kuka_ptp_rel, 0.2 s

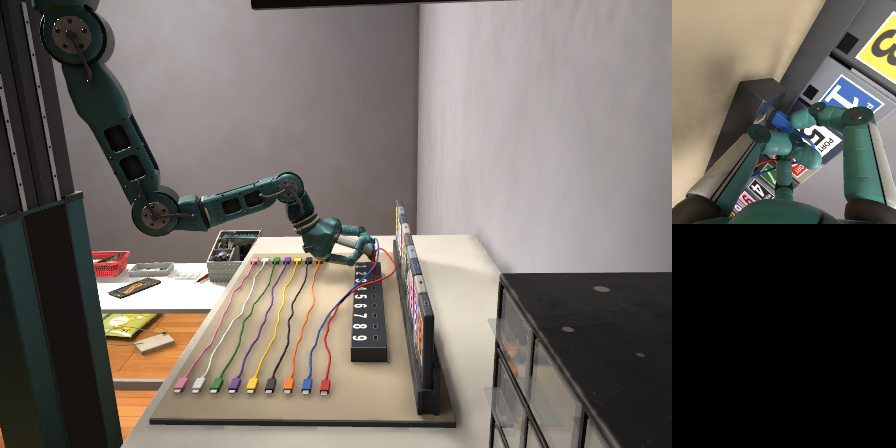R joints -27 10 93 -7 -80 16, 577 193 53, 89 16 -42, 41 8 91, 27, tips 0 30 107, 14 8 136, -16 9 136. Torso joints 731. Base. Camera 759 -858 436, -23 93 -27, 97 24 -3

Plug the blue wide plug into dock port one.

PTP_REL {A1 -0.11, A2 0.57, A3 -0.83, A4 -0.13, A5 -0.62, A6 0.03}
GRIP(11.8)
